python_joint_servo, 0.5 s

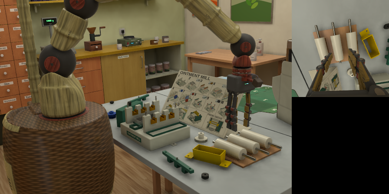R joints 32 28 29 77 -1 47 -119, 575 -339 823, -2 0 -100, -100 3 2, 55. Torso joints 147. Base. Camera -219 -1152 1254, 44 85 -28, 88 -47 -6
arm.servo_j([0.553, 0.495, 0.502, 1.340, -0.013, 0.821, -2.083])
arm.gripper.move(0.055)
torso.move(0.147)
base.move(0.000, 0.000, 0.000)

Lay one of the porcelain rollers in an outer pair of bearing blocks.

arm.servo_j([0.564, 0.542, 0.507, 1.306, -0.004, 0.780, -2.216])
